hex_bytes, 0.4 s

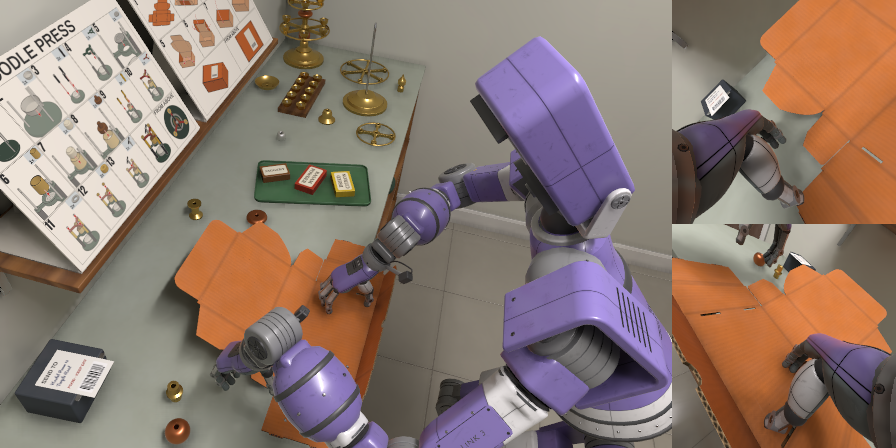R 108 980 746, 7 100 1, -98 7 -17, 73, tips 15 3 124, 21 91 126, 4 91 125, -12 91 122. L -82 918 509, 22 97 -10, 87 -24 -43, 73, tips 15 -3 125, 21 -91 126, 4 -91 125, -12 -92 122. Base. Camera 1000, 6 69 72, 100 -8 0

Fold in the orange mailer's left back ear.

80080080080080080032A80080080080D7F97FF8008008008008008009787C6A0C7CA7FB7D33EE800800800800800800800800800800800800800800800
